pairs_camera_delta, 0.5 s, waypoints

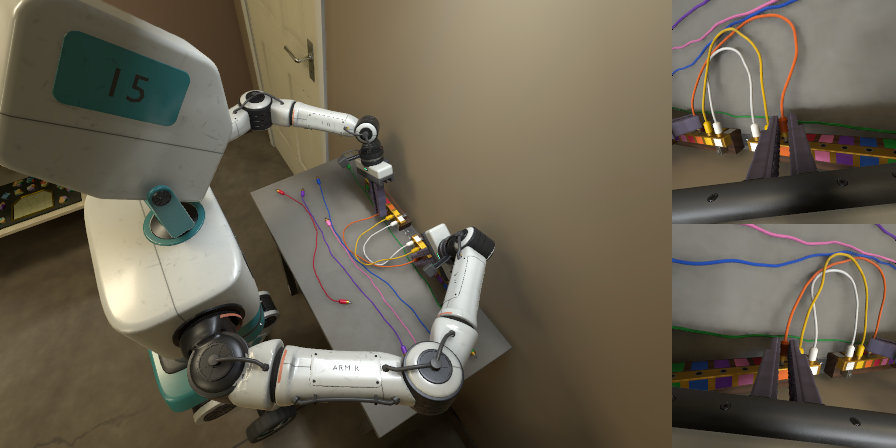R 230 97 939, -21 21 96, -44 -89 10, 11. L 137 -40 1032, 21 82 54, -44 -41 80, 11. Base. Camera 1693, 0 -57 -82

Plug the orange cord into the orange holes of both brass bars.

R: position x=+23 y=-10 z=+8 rotation rx=+0.5 ry=+1.9 rz=-0.4 grip=-11 | L: position x=+22 y=-10 z=+7 rotation rx=+0.6 ry=+0.6 rz=-1.3 grip=-11 | base forward=+0 left=+0 turn_left=+0.0
